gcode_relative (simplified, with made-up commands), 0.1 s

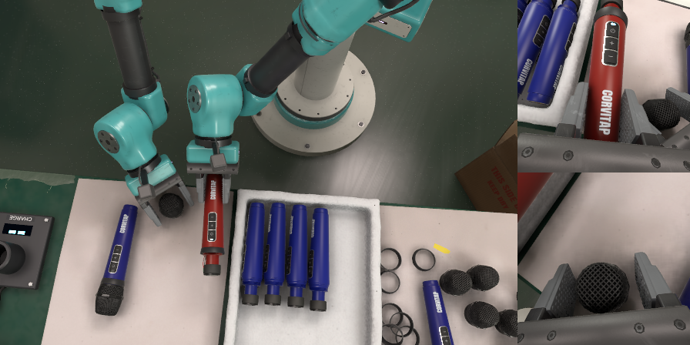R 788 -65 791, 39 66 -64, 86 -50 0, 66. L 734 11 850, 73 35 -58, 43 -90 0, 35. Camera 893 179 1664, -28 -13 -95, -45 89 1

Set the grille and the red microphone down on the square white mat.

T1 G91 G1 X-2.4 Y-7.9 Z8.9 A0.0 B0.0 C-0.3 S66.1
T2 G91 G1 X1.7 Y-3.8 Z-5.6 A0.0 B0.0 C0.0 S25.5
